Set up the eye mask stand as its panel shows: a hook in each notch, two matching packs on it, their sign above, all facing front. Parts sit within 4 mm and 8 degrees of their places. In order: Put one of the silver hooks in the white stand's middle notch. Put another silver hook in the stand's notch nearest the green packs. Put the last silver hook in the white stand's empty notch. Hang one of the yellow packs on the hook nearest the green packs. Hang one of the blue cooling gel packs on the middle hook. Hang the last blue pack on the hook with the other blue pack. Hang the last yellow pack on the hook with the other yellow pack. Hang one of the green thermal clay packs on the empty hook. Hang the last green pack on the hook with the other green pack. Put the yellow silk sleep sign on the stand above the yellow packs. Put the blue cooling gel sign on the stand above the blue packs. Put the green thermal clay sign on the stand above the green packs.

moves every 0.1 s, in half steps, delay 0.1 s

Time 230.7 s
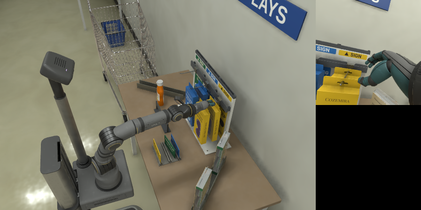C543 R552736498542566562587452493042t513512604i520567606m505566605e439722435

B508452500
B509444501
B510438501
B511434500
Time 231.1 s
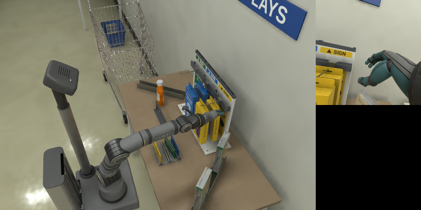C543 R561736479542566562587452493042t513512604i520567606m505566605e447722418

B511433500
B511435500
B510440501
B509447500
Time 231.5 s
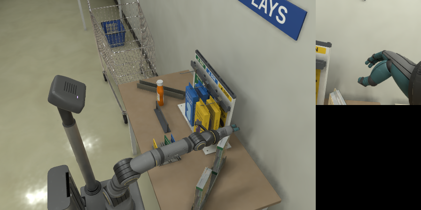C543 R573736454542566562587452493042t513512604i520567606m505566605e459722394

B507457500
B505468500
B503480501
hold
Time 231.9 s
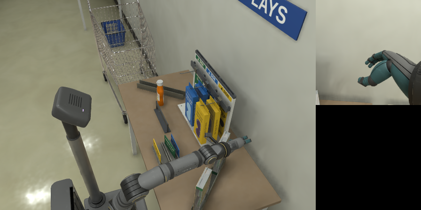C543 R581736439542566562587452493042t513512604i520567606m505566605e468722377

hold
hold
hold
hold
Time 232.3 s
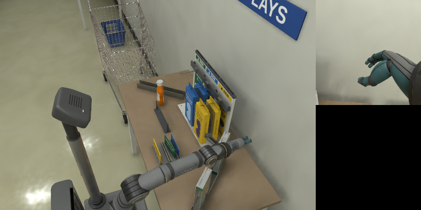C543 R581736439542566562587452493042t513512604i520567606m505566605e469722375

R499502497497494501500t500498500i500502499m500502500
R493504495492488503500
R489506491488476503500
R485508485481466505500
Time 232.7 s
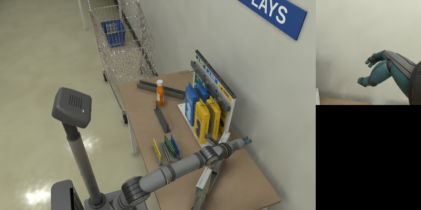C543 R580736439539568562588452497044t513511604i520568605m505568605e470723373

R481510483479460504500
R478510480475456502500
R477510482476456500500
R477512483474454500500
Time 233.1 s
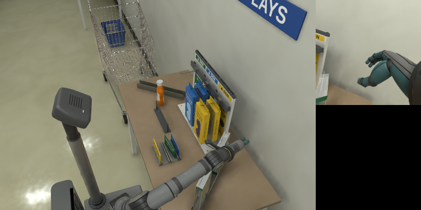C543 R576738436524576560587455522045t513511604i520569605m505568605e476729362

R476512485475454498500
R476514485475454498500
R476512485476456496500
R476512485475456493500
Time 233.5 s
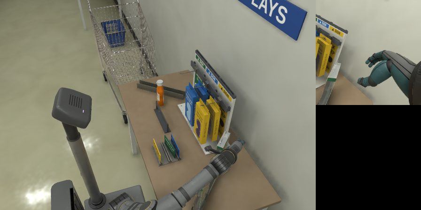C543 R572741433511584553577459549045t513511604i520569605m505568605e483737357

R476512485475456491500
R474514484476456490500
R474514484477456488500
R473514486478456486500
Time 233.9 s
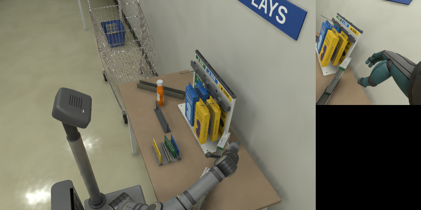C543 R568743430503590543560464571045t513511604i520569605m505568605e489741357

R473514486480456485500
R473514486481454483500
R474514484481454483500
R472512484482456481500
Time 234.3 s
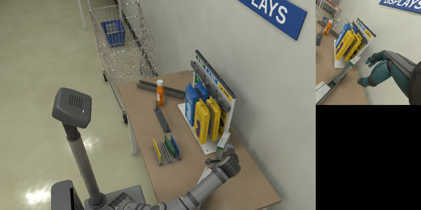C543 R563745428502594533537469587045t513511604i520569605m505568605e492744357

R472514484485456480500
R471514485485456478500
R471514485487456479500
R471514485488456477500e511516496
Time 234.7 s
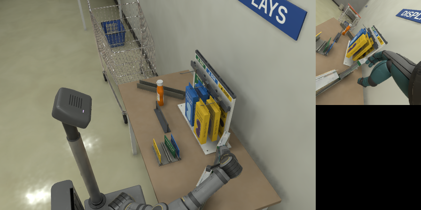C543 R559748425506597525511474596045t513511604i520569605m505568605e494746358

R472514484490456478500
R472514484491456476500
R472514484493456475500
R471516481496456474500
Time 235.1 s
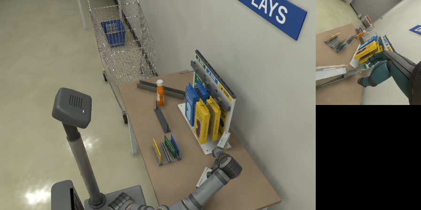C543 R554750422513597522484480597045t513511604i520569605m505568605e495748357

R471516481498456475500
R471516481498456475500
R472516484500456476500
R472518484502454475500
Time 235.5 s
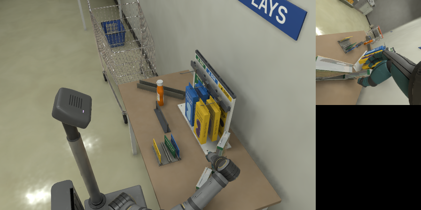C543 R550753419521595524458486590045t513511604i520569605m505568605e494750354

R473518482504454476500
R474518480504456476500
R474518480507456475500
R473518482509456475500
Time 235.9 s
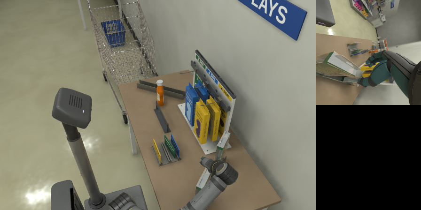C543 R546756417527591532436492576045t513511604i520569605m505568605e494754351

R473518482510456476500
R475518483511458479500
R480516485511466485500
R486512487509474489500
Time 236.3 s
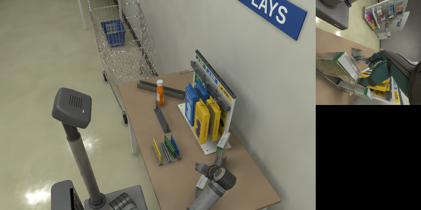C543 R541758414530584545419498558045t513511604i520569605m505568605e494759347

R492506492505484493500e506518496
hold
hold
hold
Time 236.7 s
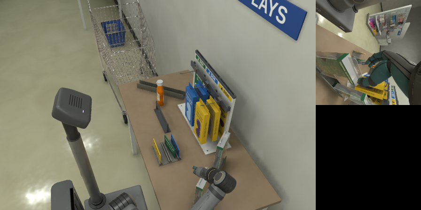C543 R540759413529582550413500550045t513511604i520569605m505568605e494762345

hold
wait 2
R499510502
R498522504
R498540504
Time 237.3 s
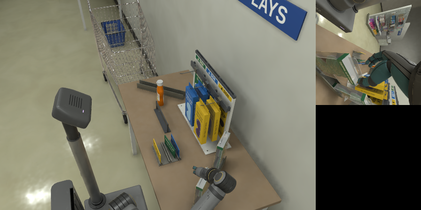C543 R540760413529582550413500550045t513511604i520569605m505568605e495762345

R498552504
R499558502
R500558500
R500548500
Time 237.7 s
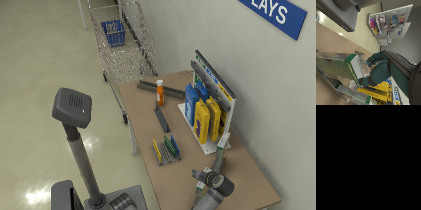C543 R539768414529582550414500550045t513511604i520569605m505568605e494766343

R500538500t500503500i500497500m500497500
R500524500t500505500i500495500m500495500
R500514500t500505500
Rt500505500i500495500m500495500
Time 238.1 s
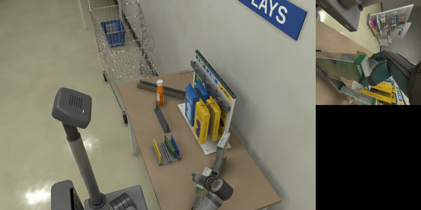C543 R539774414529582550414500550039t513513604i520566605m505565605e493770341

Rt500504500i500496500m500495500
Rt500504500i500496500m500495500
Rt500504500i500496500m500495500
Rt500499500i500496500m501500500
hold
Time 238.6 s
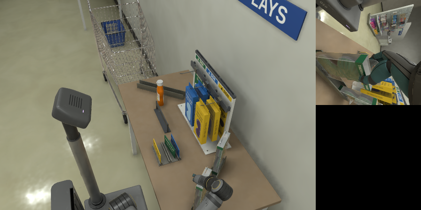C543 R539775414529582550413500550031t513517605i520561605m505560606e492770340

Rt500504499i499500500m500498499
Rt501511498i499499499m500495498
Rt501516497i499496499m499492498
Ri500494499
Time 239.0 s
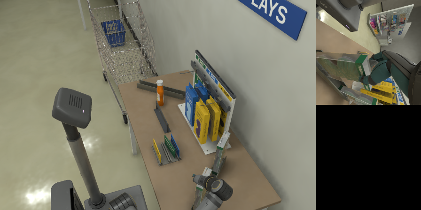C543 R539775414529582550413500550030t513517604i520560605m505559605e492770340

hold
hold
R500494500m500493498
R500488500
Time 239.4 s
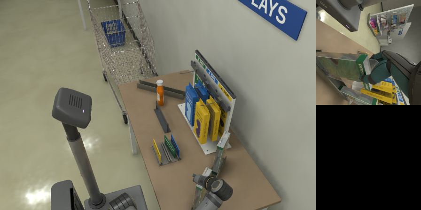C543 R539775414529582550413500550026t513520604i520559605m505558605e492770340

R500476500
R502468501
R502468501
R500472500
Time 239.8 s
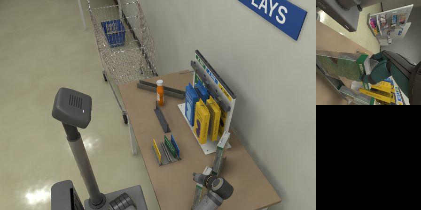C543 R539771414529582550414500550026t513520604i520558605m505558605e493768341

hold
hold
hold
hold
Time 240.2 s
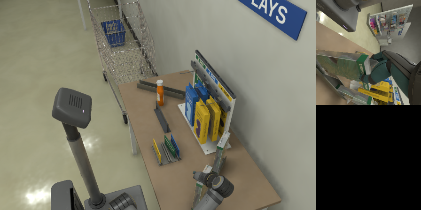C543 R539769414529582550413500550026t513520604i520558605m505558605e493767342

hold
hold
hold
R502488501
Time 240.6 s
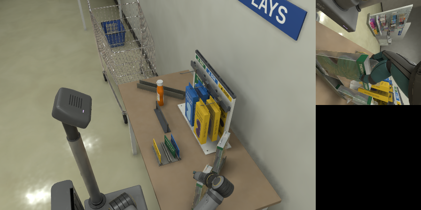C543 R539769414529582550413500550026t513520604i520558605m505558605e493767342

R502474501
R502450501t499511498
R501436498500504500500e508470521
R506434492500516500500
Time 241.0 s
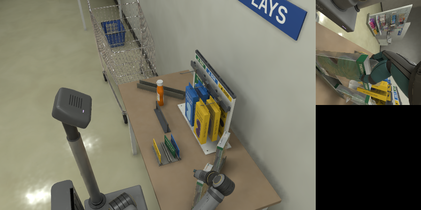C543 R540764414529582550414500550026t513520604i520558605m505558605e494765343

R511444485500530500500
R515462480500542500500
R517478477500548500500
R517488477500548500500
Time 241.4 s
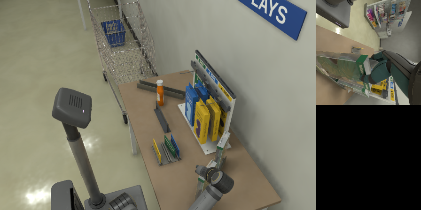C543 R541756411536582544423500564026t512520605i520558605m505558605e492760344

R519492476500550500500
R519494476500550500500
R519494476500550500500
R519494476500550500500
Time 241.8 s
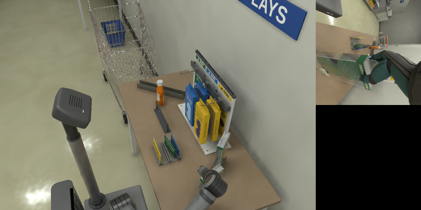C543 R545754407547582532444500583026t512520605i520558605m505558605e485758339

R518494477500550500500
R518494477500550500500
R520496478500550500500
R520494478501550498500
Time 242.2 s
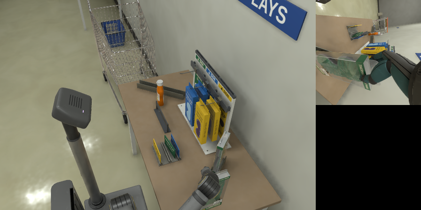C543 R548754403554582518469500595026t512520605i520558605m505558605e477754336

R520496478498550499500e460476496
R520494478498550499500e462472501
R522494479500548500500e463468506
R523494477501550498500e460462511
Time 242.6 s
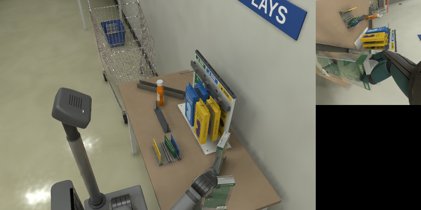C543 R551753399557582501497501600026t512520605i520558605m505558605e471750335

R523494477501550498500
R523494477500550500500
R523494477500550500500
R522494479500550500500
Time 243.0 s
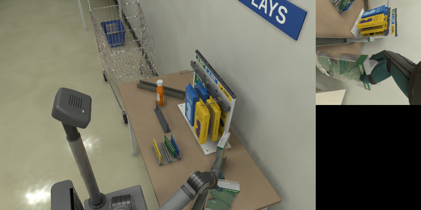C543 R555752394555582486524500597026t512520605i520558605m505558605e464744337

R523494477500550500500
R523494477500550500500
R523494477498550499500
R523494477498550499500
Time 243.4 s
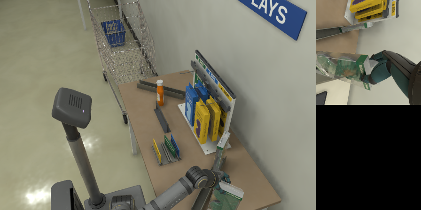C543 R558751390549582471550500586026t512520605i520558605m505558605e460736343

R523494477498550499500
R525494478500548500500
R526496476500550500500
R526494476501550498500
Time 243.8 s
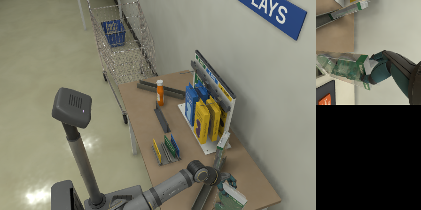C543 R561751386539582458572501569026t512520605i520558605m505558605e457729352

R526494476499550497500
R526494476498548499500
R525496478500546500500
R521496481500540500500
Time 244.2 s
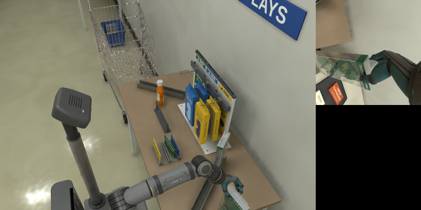C543 R565750382526582449588501547026t512520605i520558605m505558605e458723363

R515494485500530500500
R508494491498518499500
hold
hold
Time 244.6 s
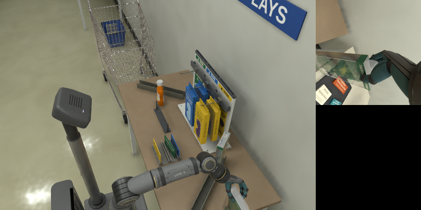C543 R567750379517582445595501532026t512520605i520558605m505558605e460721372

hold
hold
B500501500
Rt501512497i499495499 B500505500
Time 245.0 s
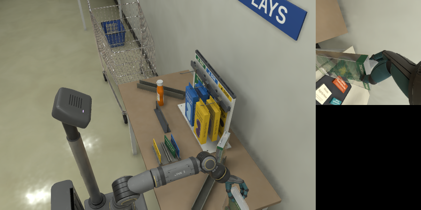C543 R567749379517582445595501531026t512520605i520558605m505558605e460721373

B500511500
B500517500
B500522500
B500528500
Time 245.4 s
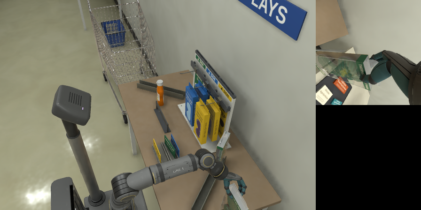C543 R566750384517582445595501531025t513520604i520558605m505558605e459721376

B500533500
B499539500
B499544500
B499549500
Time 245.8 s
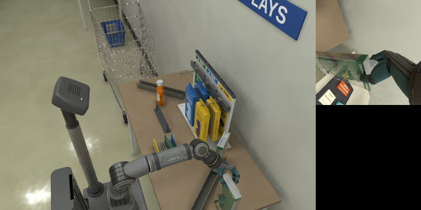C543 R562750397517582445595501531025t513520604i520558605m505558605e456721389

B500553501
B500557501
B500561500
B499564500
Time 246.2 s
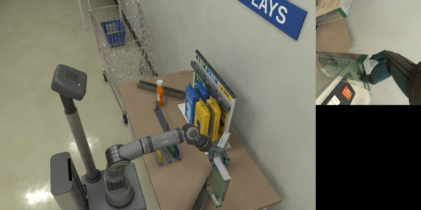C543 R555750419517582445595501531025t513520604i520558605m505558605e449721409

B499568500
B499571500
B500573500
B500575501
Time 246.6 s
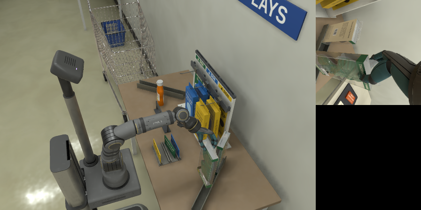C543 R546749446517582445595501531025t513520604i520558605m505558605e441721436

B499577501
B499578500
B499578500
B500578500
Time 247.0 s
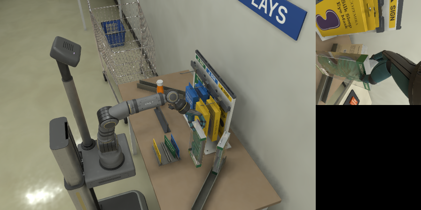C543 R537749476518582445595501531025t513520604i520558605m505558605e431721466

B499579500
B499578500
B499577500
B500575501
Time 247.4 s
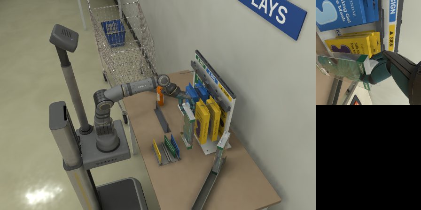C543 R527749507518582445595501531025t513520604i520558605m505558605e422721496

B500574501
Rt499511497m500493497 B499571500
B499569500
B499565500
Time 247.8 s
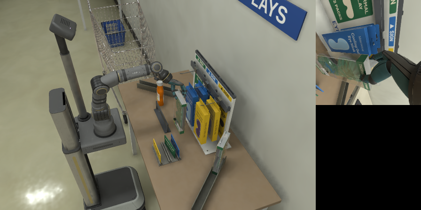C543 R518749536518582445595501531025t512520604i520558605m505558605e413721526

B500562500
B500558500
B500554500
B499550500
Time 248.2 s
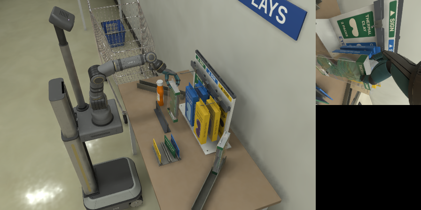C543 R511749560518582445595501532025t512520604i520558605m506558605e405721550

B499545500
B500540501
B500534501
B500529500
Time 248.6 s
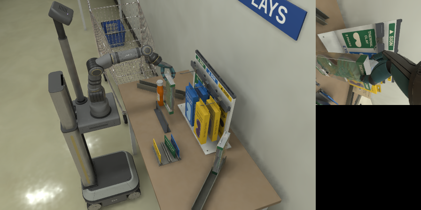C543 R505749577518582445595501532025t512520604i520558605m506558605e399721568

B500524500
B500518500
B500512500
Rt501512498 B500506500
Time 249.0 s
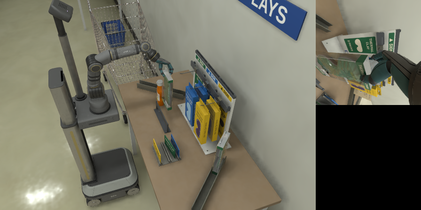C543 R502749586518582445595501532025t512520604i520558605m506558605e396721578

hold
hold
hold
hold
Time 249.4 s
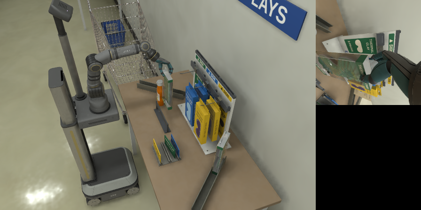C543 R502749587518582445595501532025t512520605i520558605m506558605e396721580

R502500501
R509502500
R518506499
R533512499
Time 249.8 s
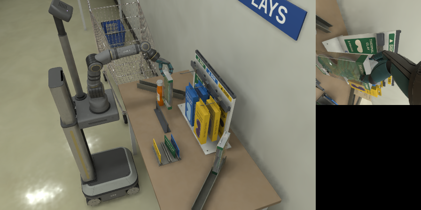C543 R503750587518582445595501532025t512520605i520558605m506558605e396721580

R549518502500502500500
R560518507
R563516510
R554512512
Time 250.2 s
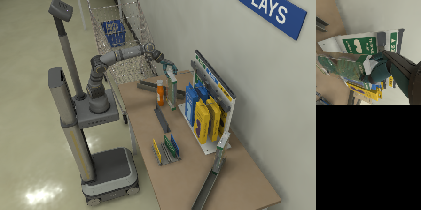C543 R510752587517582445595501531025t512520605i520558605m506558605e403723579

R539506510
R523502508
hold
hold
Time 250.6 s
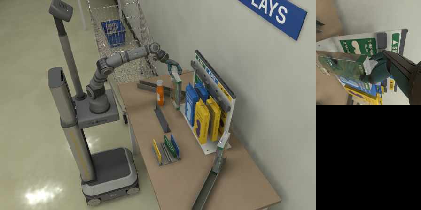C543 R516753589517582445595501531025t512520605i520558605m506558605e411726578

hold
hold
hold
hold
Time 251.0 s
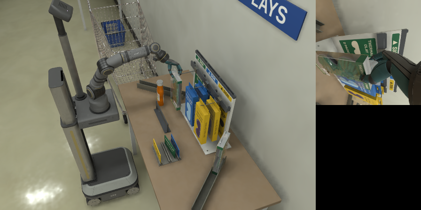C543 R517753589517582445595501531025t512520605i520558605m506558605e412726578

R506498501
R514498504500502500500
R519498506
R523500508
